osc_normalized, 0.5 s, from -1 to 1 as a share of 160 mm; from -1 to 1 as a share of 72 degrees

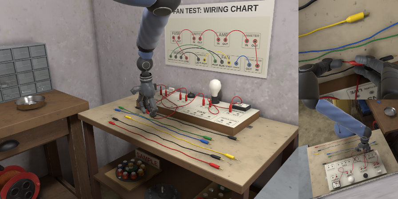R 870 -151 5, 8 2 -100, 46 88 6, 30, tips 0 -27 158, 15 26 160, -15 26 160. Base. Camera -93 -909 496, 75 58 -32, 60 -80 -4

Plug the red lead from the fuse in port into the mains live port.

[-0.155, 0.025, -0.008, 0.000, 0.000, 0.000, 0.60, 0.000, -0.006, 0.006, 0.000, 0.000, 0.000, 0.000, 0.000, 0.000, 0.000, 0.000, 0.000]
